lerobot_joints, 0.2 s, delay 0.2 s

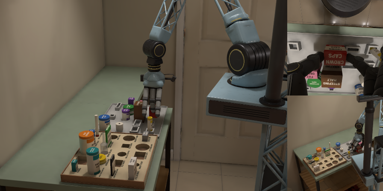R joints 38 33 47 139 -56 29 -48, 475 20 90, 0 0 -100, -25 97 0, 50, tips 0 -38 176, 30 113 166, 0 35 178, -30 113 166. Torso joints 517. Camera -118 1474 717, 38 -86 -34, -91 -40 -1
{"j1.pos": 38.3, "j2.pos": 32.8, "j3.pos": 46.8, "j4.pos": 139.4, "j5.pos": -56.0, "j6.pos": 28.7, "j7.pos": -48.4, "grip.pos": 33, "thumb_x.pos": 0.0, "thumb_y.pos": -38.3, "thumb_z.pos": 175.5, "index_x.pos": 30.3, "index_y.pos": 113.0, "index_z.pos": 166.3, "middle_x.pos": 0.0, "middle_y.pos": 35.5, "middle_z.pos": 177.9, "ring_x.pos": -30.3, "ring_y.pos": 113.1, "ring_z.pos": 166.2, "t1.pos": 516.9}

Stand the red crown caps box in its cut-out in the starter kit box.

{"j1.pos": 36.9, "j2.pos": 26.9, "j3.pos": 58.7, "j4.pos": 139.6, "j5.pos": -44.2, "j6.pos": 34.0, "j7.pos": -46.6, "grip.pos": 23, "thumb_x.pos": 0.0, "thumb_y.pos": -29.8, "thumb_z.pos": 173.8, "index_x.pos": 30.3, "index_y.pos": 101.1, "index_z.pos": 173.6, "middle_x.pos": 0.0, "middle_y.pos": 21.9, "middle_z.pos": 175.0, "ring_x.pos": -30.3, "ring_y.pos": 100.2, "ring_z.pos": 174.0, "t1.pos": 516.1}
